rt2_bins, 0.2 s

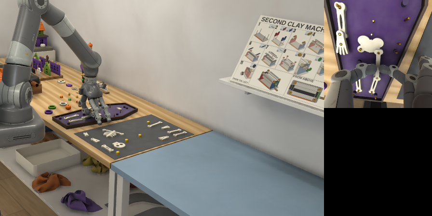R 454 168 26, 0 0 -100, 30 -95 0, 4, tips 0 -15 158, 30 111 168, 0 12 160, -30 110 168. Base. Camera -275 -1666 786, 50 80 -34, 86 -51 7

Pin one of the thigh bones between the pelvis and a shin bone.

0 128 128 128 128 128 128 253 128 127 129 128 128 128 128 130 129 128 128 128 128 128 128
